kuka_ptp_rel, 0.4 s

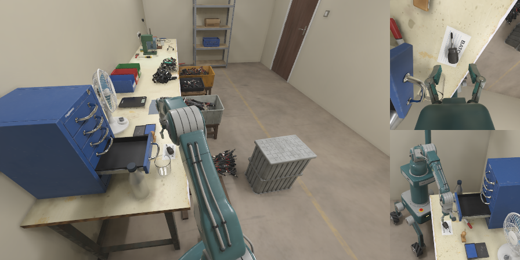R joints 14 49 67 1 63 -9, 642 -148 116, 1 1 -100, -9 -100 -1, 51. Camera 12 105 713, 63 -44 -64, -57 -82 0

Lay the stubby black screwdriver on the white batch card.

END
